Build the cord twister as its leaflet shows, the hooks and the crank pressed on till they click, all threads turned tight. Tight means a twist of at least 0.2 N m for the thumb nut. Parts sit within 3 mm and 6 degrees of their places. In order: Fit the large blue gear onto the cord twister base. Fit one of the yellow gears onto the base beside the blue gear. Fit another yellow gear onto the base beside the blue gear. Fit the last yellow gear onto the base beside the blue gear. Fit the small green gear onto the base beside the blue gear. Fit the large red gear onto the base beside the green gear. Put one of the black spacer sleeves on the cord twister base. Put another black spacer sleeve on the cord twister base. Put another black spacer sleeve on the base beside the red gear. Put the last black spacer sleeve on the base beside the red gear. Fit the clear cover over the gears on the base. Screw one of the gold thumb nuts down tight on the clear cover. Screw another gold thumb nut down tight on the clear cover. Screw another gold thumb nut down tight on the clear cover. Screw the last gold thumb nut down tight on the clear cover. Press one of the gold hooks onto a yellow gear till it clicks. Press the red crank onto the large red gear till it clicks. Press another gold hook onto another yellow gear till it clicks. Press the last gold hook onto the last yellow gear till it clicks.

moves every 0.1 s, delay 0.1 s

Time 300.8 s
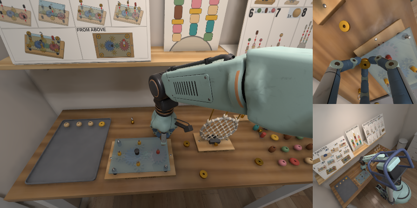C542 R508616324500600500407500464021t500482646i516509646m484509646e546518255 E497542

R500500500500559500500
R500500500500559500500
R500499500501559500500
R500500500501560500500
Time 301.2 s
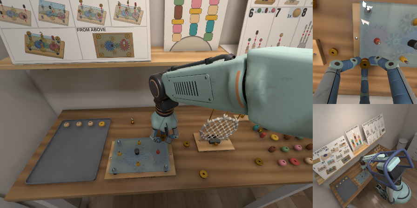C542 R508616324500600500420500560021t500482646i516509646m484508646e546518255 E497542

R500500500500560501500
R500500500500560501500
R499500500500560500500
R499499500501559500500t500512494
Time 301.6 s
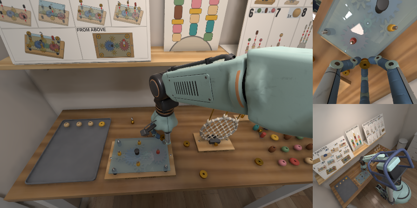C542 R508616324500600500486500599021t500482646i516509646m484508646e546518255 E497542

R500500500501560500500
R500500500501560501500
R500500501500559501500
R500499500500559500500
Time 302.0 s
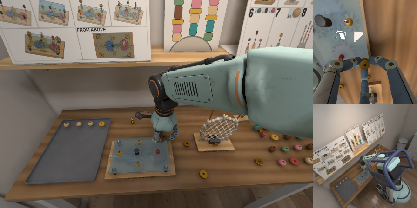C542 R508616324500600500569500572021t500482646i516509646m484508646e546518255 E497542

R500500500500559500500
R500500500501559500500
R500499500501560500500i485492492m515490491
R500500500500560500500
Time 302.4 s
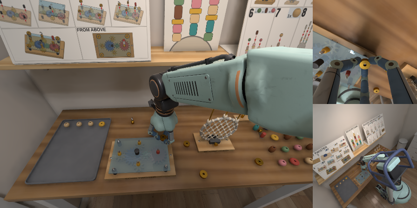C542 R508616324500600500600500492021t500482646i516509646m484508646e546518255 E497542

R500500500500555500500
R500499500500534500500
R500499500500512500500
Rt500510496i488493494m512492493
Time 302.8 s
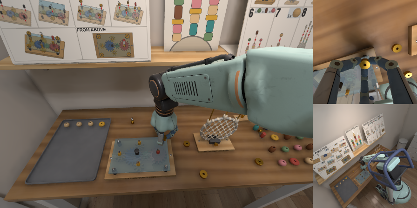C542 R508616324500600500568500427021t500482646i516509646m484508646e546518255 E497542

Rt499508497i490494496m510493495
hold
Ri490494495
Rt500504498i495497497m505496497
Rt500500499i500500499m501500500
Rt500498500i502501500m498501500
Rt500496500i503502500m497502500
Rt500496500i503502500m496502500
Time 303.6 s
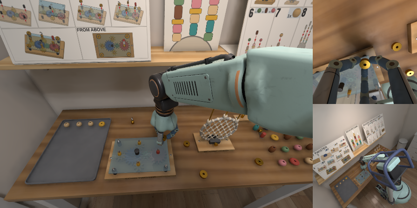C542 R508616324500600500567500426026t500479646i518510647m481509647e546518255 E497542

hold
Ri503501500m498502500
Rt500499500i502501500
R500500500500487500500
R500500500500463500500
